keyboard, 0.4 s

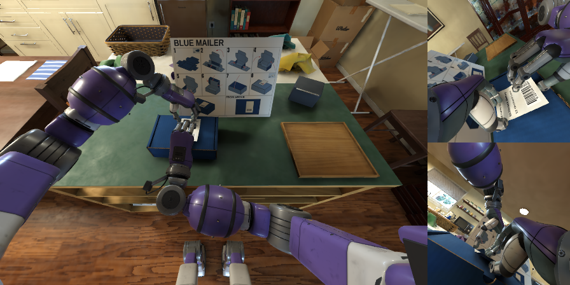R -95 391 291, 9 53 84, 6 -85 53, 36, tips 16 19 123, 22 70 125, 4 69 126, -13 69 122. L -105 407 368, -6 100 0, -99 -6 -13, 35, tips 15 -21 124, 21 -71 125, 4 -71 125, -12 -72 122. Base. Head 0 57. Camera 496, 0 84 54, 100 0 0

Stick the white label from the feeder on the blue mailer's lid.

R> a1 s2 z3 thumb -1 3 1 index -1 1 0 L> z6 index 0 -2 0 middle -1 -2 0
